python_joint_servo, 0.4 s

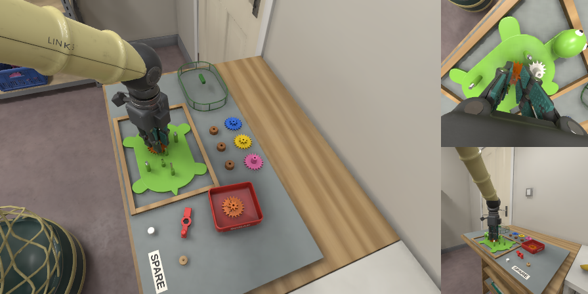R joints 146 9 17 102 -23 -48 87, 742 -141 54, 1 1 -100, 88 47 1, 17. Torso joints 462. Camera 668 -559 594, 32 49 -81, 88 -48 6
arm.servo_j([2.546, 0.157, 0.301, 1.786, -0.394, -0.842, 1.517])
arm.gripper.move(0.017)
torso.move(0.462)

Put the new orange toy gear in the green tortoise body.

arm.servo_j([2.546, 0.157, 0.301, 1.787, -0.395, -0.840, 1.517])
arm.gripper.move(0.032)
